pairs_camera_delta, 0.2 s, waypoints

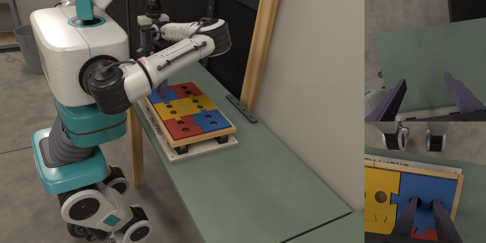R -84 -114 1202, -5 80 60, -40 -57 72, 33. L -131 -315 1361, -6 80 60, 91 -20 35, 80. Base. Camera 707, 5 -80 -60

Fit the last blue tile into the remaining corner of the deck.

R: position x=+2 y=-14 z=-13 | L: position x=+0 y=+0 z=+0 rotation rx=+0.0 ry=+0.0 rz=+0.1 | base forward=+0 left=+0 turn_left=+0.0
